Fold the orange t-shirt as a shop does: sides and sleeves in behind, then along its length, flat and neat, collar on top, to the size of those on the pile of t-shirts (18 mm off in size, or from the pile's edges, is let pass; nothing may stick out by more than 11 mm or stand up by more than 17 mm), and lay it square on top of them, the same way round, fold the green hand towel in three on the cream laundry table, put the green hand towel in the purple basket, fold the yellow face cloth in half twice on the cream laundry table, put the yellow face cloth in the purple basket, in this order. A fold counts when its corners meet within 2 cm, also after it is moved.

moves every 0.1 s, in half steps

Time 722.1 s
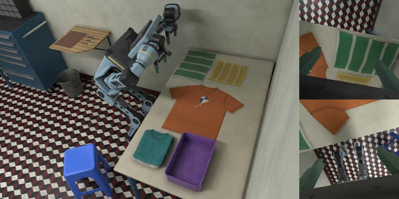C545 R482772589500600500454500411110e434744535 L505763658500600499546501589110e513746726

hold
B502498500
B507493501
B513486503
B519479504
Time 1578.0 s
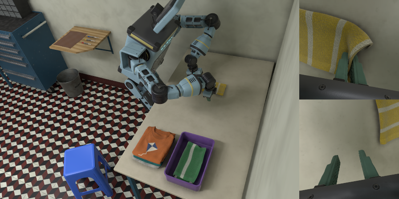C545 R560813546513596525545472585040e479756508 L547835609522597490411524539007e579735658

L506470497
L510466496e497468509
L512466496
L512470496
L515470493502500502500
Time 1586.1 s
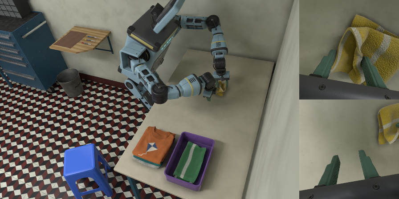C545 R560813546513596525545472585040e479756508 L591833591515599495406516529055e581740660

hold
L500496500
L500492502
L507490503
L512492502
L518492501
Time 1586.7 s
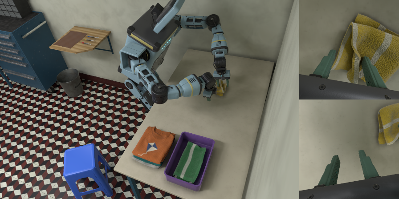C545 R560813546513596525545472585040e479756508 L593831592515599495406516529055e581739661

L521494503
L523492502
L520492501
L514494500
hold
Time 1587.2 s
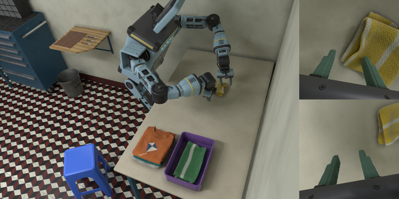C545 R560813546513596525545472585040e479756508 L598829592515599495406516529055e581740662

hold
hold
R497500507498494500500 L500498500500496502500
R496502513496488501503 L502496500498490502500
R496504523494480501500 L504494499499484504500
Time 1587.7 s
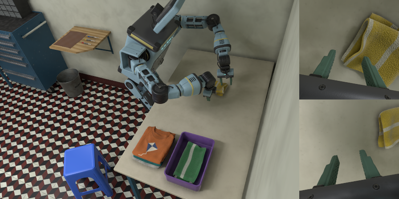C545 R559813548511597524540474588043e479756509 L598829592514599495404515524055e581740662

R493504532494474501503 L506494499499478504497
R492504538492470501500 L506492501499476506500
R492506540490468504500 L504492501499474506500
R495506543490464504500 L504492501499472506500
R497508543490464502504 L502494502497472507500
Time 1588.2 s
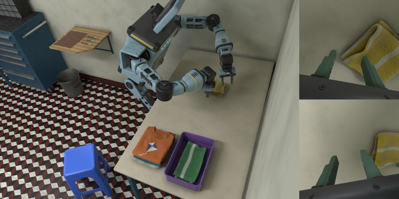C545 R557815559503598518511482598050e486756512 L599827592509600497400509500052e581740662

R497506545490466502500 L502496502497474507500
R498506547490466502500e534490523 L503498504499474506500
R500508547489468498500 L501500506501472504500
R500508551487468496503 L501500506501472504497
R501508553485468496500 L501500504501472504500
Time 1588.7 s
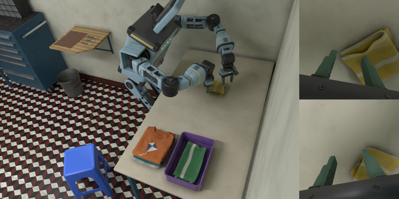C545 R557817572500600507480493598053e495754519 L600826593505600498404504474049e582740663

R503508554485468494500 L501502504500472502500e498492498
R505510554485468494500 L501502506500474502500
R505510556485468494500 L499500506501472504500
R509508557487468496500 L501500506501472504500
R513510555487468496503 L501502506500472502500
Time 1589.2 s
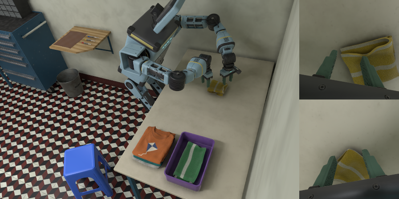C545 R558819587505600494451507587053e506753529 L600827595503600499414502449049e582739663

R521512551487468494500 L501502506500472502500
R525512551489468494500 L499500504500472502500
R527512552493466495500 L499502504500470502500
R529514554495466495500 L499504506500468502497
R531516556495466495500 L499504506500468502500
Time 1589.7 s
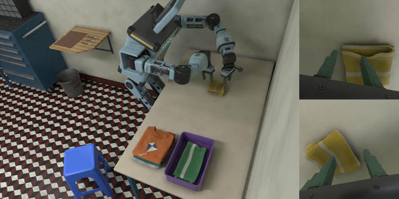C545 R565823602513598489427517566056e515754543 L600828596501600500432500427046e582739664

R531516556495466495500 L499504506500468502500
R529514554497468496500 L499506504500470500500
R526514548497472496503 L499506504500474500500
R522510537497478496500 L498504502500480502500
R516508526499484496500 L498502502502486502500
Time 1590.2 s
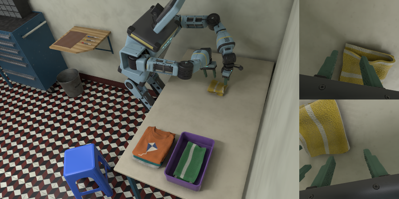C545 R572826615519598490413522545059e520756556 L599829598500600500452500412046e582739664

R508504513500492498500 L498502502502492500500
hold
hold
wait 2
L494508501498500500500
L486516502496500503496
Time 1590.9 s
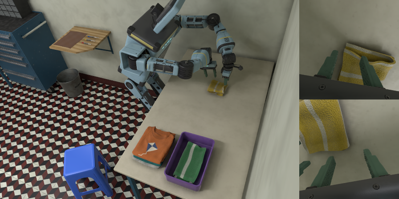C545 R573827615520597490412522543059e520756557 L599829598500600500454500411046e582739664

L486522502496500503500
L490522500494500503500
L492522501
L496518501496500501493
L497510496
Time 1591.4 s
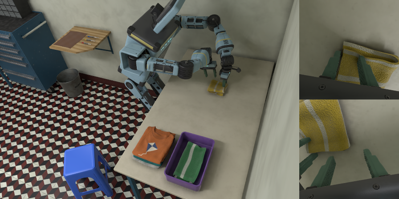C545 R573827615520598490412522543059e520756557 L596835598498600496454496412035e583742666

L497502496498500500494
L497500494
L497500494500500500494
L497500492
L497500492500500500494
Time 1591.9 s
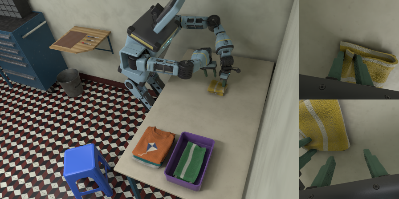C545 R573827615520598490412522543059e520756557 L595835597498600495454495412023e583743665

L495502495
L495502495
hold
L500500498
hold
hold
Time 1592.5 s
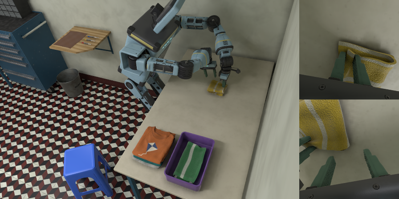C545 R573827615520598490412522543059e520756557 L595835595498600495454495412017e582743664

L503502506502500500511
L506502509504500499524
L508500513502500500500
L506500511496500501511e504492513
L505504507491500506500
